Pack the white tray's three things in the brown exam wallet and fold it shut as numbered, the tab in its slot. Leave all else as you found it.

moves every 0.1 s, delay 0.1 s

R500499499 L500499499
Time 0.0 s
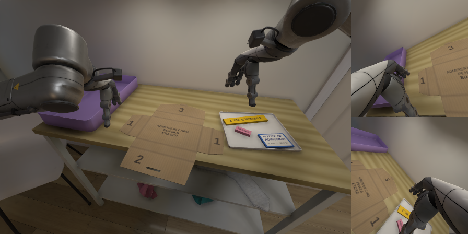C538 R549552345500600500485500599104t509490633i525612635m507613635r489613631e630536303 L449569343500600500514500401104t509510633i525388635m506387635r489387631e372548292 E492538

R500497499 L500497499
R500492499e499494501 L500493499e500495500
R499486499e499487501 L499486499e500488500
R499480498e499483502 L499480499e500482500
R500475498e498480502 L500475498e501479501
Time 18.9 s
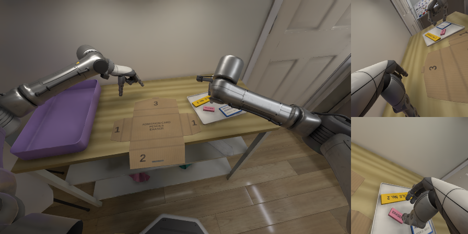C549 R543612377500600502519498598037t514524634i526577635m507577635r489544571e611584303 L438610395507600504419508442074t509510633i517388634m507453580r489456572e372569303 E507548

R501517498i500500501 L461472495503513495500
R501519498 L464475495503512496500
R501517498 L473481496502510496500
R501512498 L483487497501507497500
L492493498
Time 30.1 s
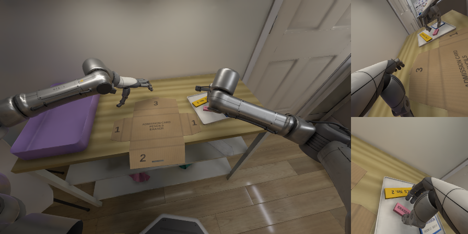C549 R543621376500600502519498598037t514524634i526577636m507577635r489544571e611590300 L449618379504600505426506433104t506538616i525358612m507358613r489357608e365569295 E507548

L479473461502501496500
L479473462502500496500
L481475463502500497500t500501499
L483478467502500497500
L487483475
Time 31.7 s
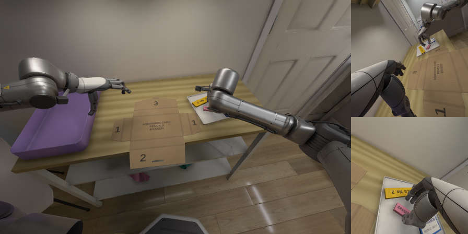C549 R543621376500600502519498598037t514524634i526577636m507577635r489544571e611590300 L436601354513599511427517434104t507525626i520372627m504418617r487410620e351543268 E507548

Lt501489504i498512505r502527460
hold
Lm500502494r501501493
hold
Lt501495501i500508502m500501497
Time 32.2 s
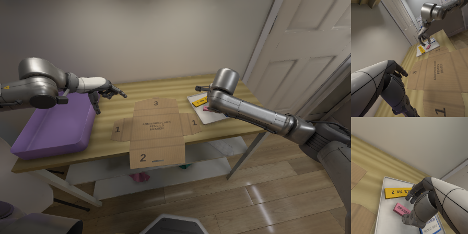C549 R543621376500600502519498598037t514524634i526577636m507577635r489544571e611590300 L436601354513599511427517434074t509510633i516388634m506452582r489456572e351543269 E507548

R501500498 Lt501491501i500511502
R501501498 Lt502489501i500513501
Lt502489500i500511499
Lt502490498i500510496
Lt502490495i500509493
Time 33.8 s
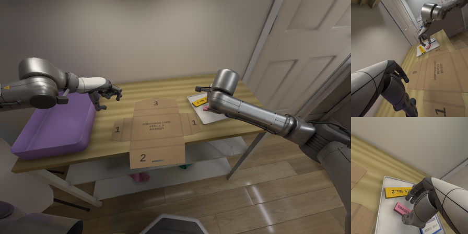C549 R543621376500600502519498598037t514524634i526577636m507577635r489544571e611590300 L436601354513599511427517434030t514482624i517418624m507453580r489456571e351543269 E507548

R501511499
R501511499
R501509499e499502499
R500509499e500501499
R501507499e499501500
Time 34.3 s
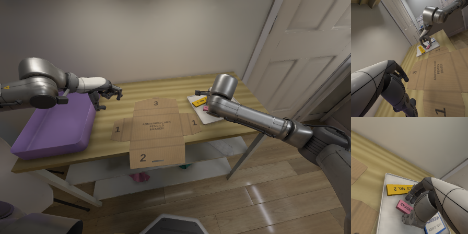C549 R544627376500600502519498598037t514524634i526577636m507577635r489544571e611592299 L436601354513599511427517434031t514482623i517417624m507453580r489456571e351543268 E507548

Re498502500
hold
hold
hold
R501501499t500503500i500495500m500497500
R501500499t501505500i500494500m500495500
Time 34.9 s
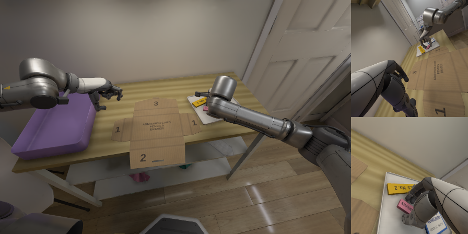C549 R544628376500600501519499598037t514524634i526577636m507577635r489544571e611592299 L436601355513599511427517434031t514482623i517417624m507453580r489456571e351543269 E507548

Ri500493500m500495500
Rt501505500i500493500m500495500
Rt501505500i500493500m500495500
R500500499i500493499m500495500
Rt500502500i499497499m500495500
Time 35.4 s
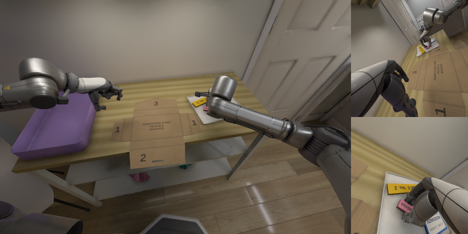C549 R544627376500600501519499598023t515528635i526567636m507569635r489544571e611592299 L436601355513599511427517434031t514482623i517417624m507453580r489456571e351543269 E507548

Rt500501500i499499499m500495500
Rt500503499i499498499m500500499
Rt501508498i500495499m500499499r500500499
Rt501512497i499494499m500497498r500500497
R501498499t501514497i499493498m500495498
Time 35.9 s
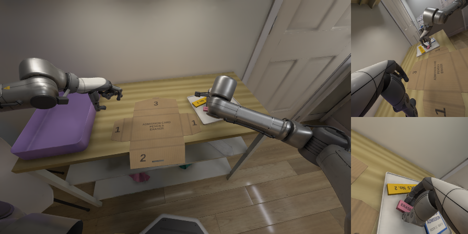C549 R543627376500600501519499598021t515529634i526565636m507567635r489544571e611592299 L436601355513599511427517434031t514482623i517417624m507453580r489456571e351543269 E507548

R501494499t501513497r500500497
R501486499t501512497i499493498m500495498r500500497
R499479498t501512497r500500497
R493476494500499499500t501512497r500500497
R484478488500498499500t501512497r500501497
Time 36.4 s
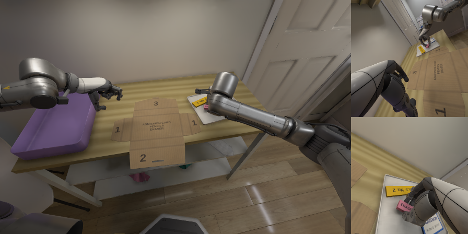C549 R543621376500600502519498598019t515530634i526565636m507567635r489544566e610589301 L436601354513599511427517434031t514482623i517417624m507453580r489456571e351543268 E507548

R472486481500495500500t501512497r500501497
R463494475500493500500t501512497r500501497e486503508
R459499471500492500500t500512497e482504509
R457500470500492500500t500512497r500501498
R457500470500492500500t500512497
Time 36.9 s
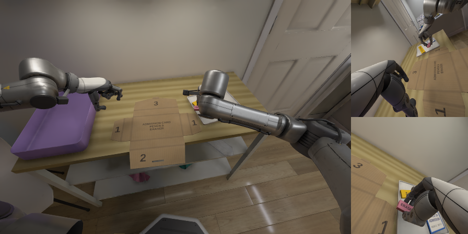C549 R525617364501600502508498600019t515530634i526565636m507567635r489545561e602591305 L436601354513599511427517434031t514482623i517417624m507453580r489456571e351543269 E507548

R457500470499492500500t500512497r500501499
R457500470499491501500t500512497
R458501471500492501500t500512497e472504509
R463504474500493500500t500512497e474504507
R470507479499494500500t500512497
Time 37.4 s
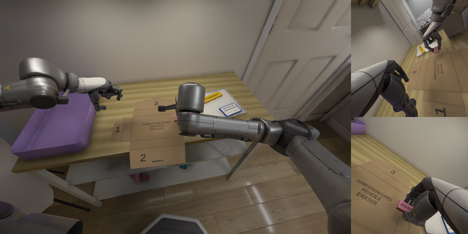C549 R502617349500600503493498600019t515530634i526565636m507567635r489546560e587594310 L436601354513599511427517434031t514482623i517417624m507453580r489456571e351543269 E507548

R482512487t500512497
R494515495t500512497
R500509499t500512497
R501503499t500512497
Rt500512497
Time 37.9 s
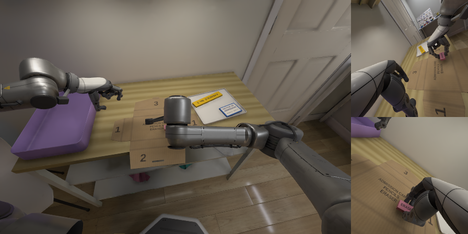C549 R495623344500600501489499599019t515530634i526565636m507567635r489546560e583598309 L436601355513599511427517434031t514482623i517417624m507453580r489456571e351543269 E507548

R501499499t500512497
R501500499t500512497
R501505499t500512497
R501510499t500512497
R501510499t500512497
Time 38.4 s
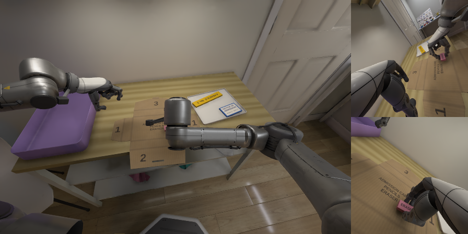C549 R495626344500600501489499599019t515530634i526565636m507567635r489546560e584599308 L436601355513599511427517434031t514482623i517417624m507453580r489456571e351543269 E507548

R501508499t500512497
R501505499t500512497
Rt500512497m499495498
Rt500512497
Rt500512497
Rt500509498i499495498m500496499
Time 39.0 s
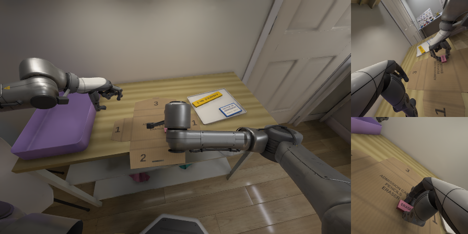C549 R495628344500600501489499599019t515530634i526565636m506567635r489546560e584600307 L436601355513599511427517434031t514482623i517417624m507453580r489456571e351543269 E507548

R501499499t500503500i500498500m500499500
Rt500499500i500501500m500501500
R501498499
R501497499i500501500m500501500
R501495499t500499500i500501500m500501500
R501492499t500497500i500503500m500503500
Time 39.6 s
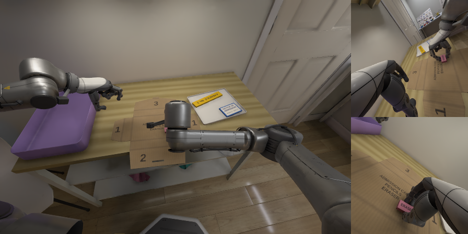C549 R496627344500600501489499599023t515528634i526567636m507568635r489546560e584600307 L436601355513599511427517434031t514482623i517417624m507453580r489456571e351543269 E507548

R501485499t499493500i500508500m500507500r500499503
R502479501501499500500t499492500i500513500m500510500r500498506e501487508
R510480510500497500500t499491500i499513500m500511500r500497507
R520485520500495500500m500508500r500499507
R529491528500493501500t500498500
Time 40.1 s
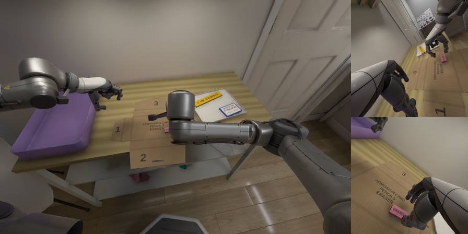C549 R500619349500600502485498599048t513518634i525582636m507581635r489543568e589593310 L436601355513599511427517434031t514482623i517417624m507453580r489456571e352543269 E507548

R535495533500491501500t500501500r500500503
R537497536500491500500
R537497536501491500500
R537497536501491500500e529484492
R537497536500491501500e525482494
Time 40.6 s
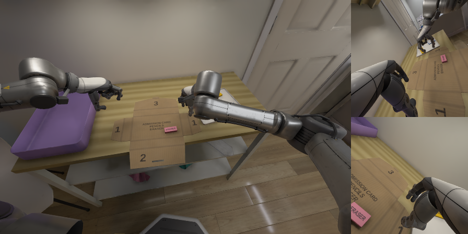C549 R518617368500600501468499595048t513518634i525583636m507583635r489543571e606586306 L436601354513599511427517434031t514482623i517417624m507453580r489456571e351543269 E507548

R537497537500491501500e521482495
R537498536501492500500
R537497536501492500500
R536498535501491501500
R533501531501492501500
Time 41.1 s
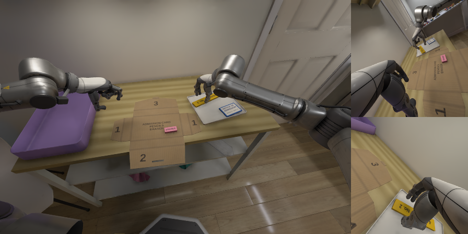C549 R537616388500600501453499588048t513518634i525583636m507583635r489543571e614577304 L436601354513599511427517434031t514482623i517417624m507453580r489456571e351543268 E507548

R527505525501494500500
R516509515501497500500
R506513505500499500500
R502510499
hold
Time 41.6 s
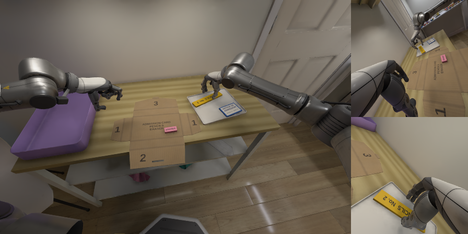C549 R545621395499600501448499585048t513518634i525583636m507583635r489543571e614576304 L436601354513599511427517434031t514482623i517417624m507453580r489456571e351543268 E507548

hold
hold
R500499499
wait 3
R500506499
R500513499
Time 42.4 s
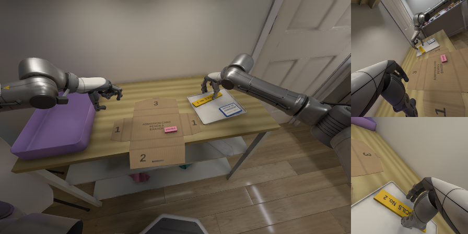C549 R545621396499600501448499585048t513518634i525583636m507583635r489543571e614577304 L436601354513599511427517434031t514482623i517417624m507453580r489456571e351543268 E507548

R500514499
R501511498
R501506498
hold
hold
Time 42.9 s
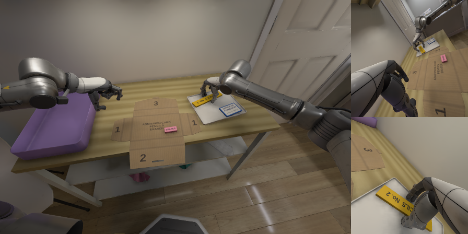C549 R545627395499600501448499585048t513518634i525583636m507583635r489543571e613580303 L436601354513599511427517434031t514482623i517417624m507453580r489456571e351543268 E507548

Rt501504500i500495500m500496500
Rt501506500i500493500m500495500
Ri500493500m500495500
Rt501505500i500493500m500495500
Rt501505500i500493499m500495500
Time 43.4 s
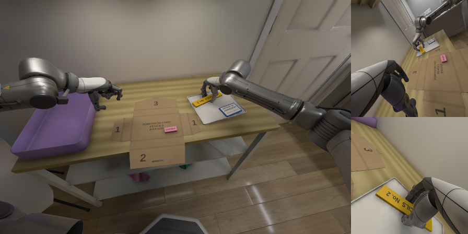C549 R545627395499600501448499585036t514523634i525575636m507577635r489543571e613580303 L436601354513599511427517434031t514482623i517417624m507453580r489456571e351543268 E507548

Rt501505500i500492499m500495500
Rt500501500i500498500m500495500
Rm500495500
Rt501507499i500496499m500499499
Rt501512498i499494498m500498498r500500498
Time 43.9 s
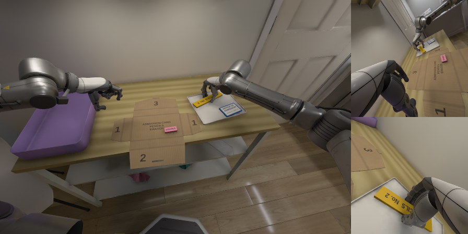C549 R545627395499600501448499585033t514523635i526572636m507572636r489543571e613580303 L436601354513599511427517434031t514482623i517417624m507453580r489456571e351543268 E507548

Rt502516497i499492498m500496498r500500497
Rt501515497i499493498m500495498r500500497
Rt501514497r500500497
Rt501514497i499492498r500500497
Rt501514497r500500497
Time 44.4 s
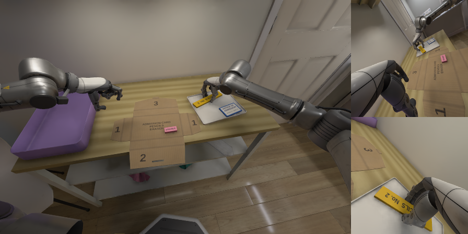C549 R545627395499600501448499585031t514525634i526572636m507573635r489543566e613580303 L436601354513599511427517434031t514482623i517417624m507453580r489456571e351543268 E507548

Rt501514497r500501497
Rt501514497r500501497
R500498499t501514497r500501497
R500497499t501514497
R501490499t501513497r500501498
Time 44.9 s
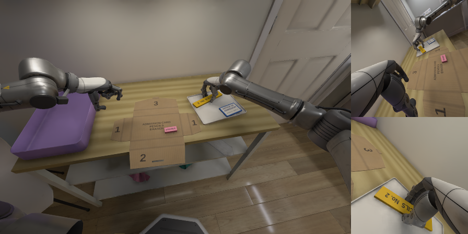C549 R544627395499600501448499585031t514525634i526572636m507573635r489545562e613580303 L436601354513599511427517434031t514482623i517417624m507453580r489456571e351543268 E507548

R501481499t501513497
R495475496t501514497r500502499
R485476491500502500500t501514497
R473483485500505500500t501514497
R461491480500508500500t501514497
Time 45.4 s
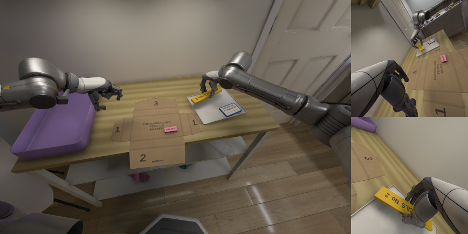C549 R538617392499600501451498587031t514525634i526572636m507573635r489547560e612577305 L436601354513599511427517434031t514482623i517417624m507453580r489456571e351543268 E507548

R453497476500509500500t501514497e478509510
R451500474500509500500t501514497e474510511
R450500473500509500500t501514497
R450500474500509500500t501514497
R451500474500509500500t501514497
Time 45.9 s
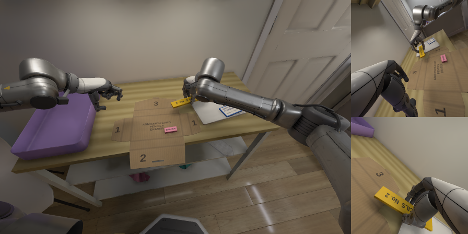C549 R512617379500600502467498594031t514525634i526572636m507573635r489547560e598583311 L436601354513599511427517434031t514482623i517417624m507453580r489456571e351543268 E507548

R451500474500509500500t501514497
R451500474500509500500t501514497
R450500473500509500500t501514497e453506510
R454501475500509500500e454504508
R460504479500508500500e458506504
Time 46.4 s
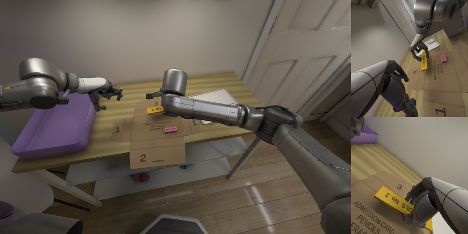C549 R486617366500600502484498599031t514525634i526572636m507573635r489547560e575587316 L436601354513599511427517434031t514482623i517417624m507453580r489456571e352543269 E507548

R471509484500505500500e469508500
R486514491e484508498
R496514496
hold
hold
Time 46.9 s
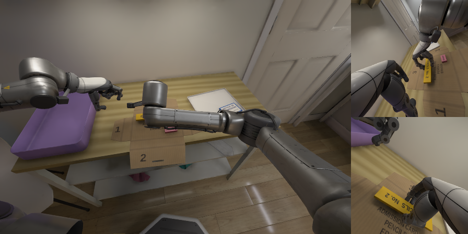C549 R478623361500600502488498599031t514525634i526572636m507573635r489547560e566591315 L436601354513599511427517434031t514482623i517417624m507453580r489456571e352543269 E507548

hold
R501505499
R502511499
R501511499
R501508499
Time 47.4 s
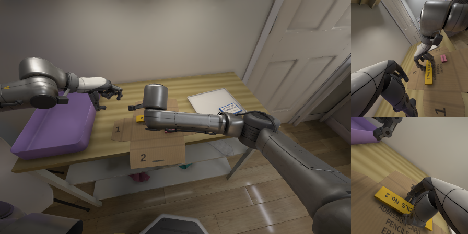C549 R478627361500600502488498599031t514525634i526572636m507573635r489547560e567593314 L436601354513599511427517434031t514482623i517417624m507453580r489456571e352543269 E507548

R501504499
hold
hold
R501499499500501500500t501507499i499496499m500497499
Rt500499500i500499500m500499500
R500498499i500501500m500501500
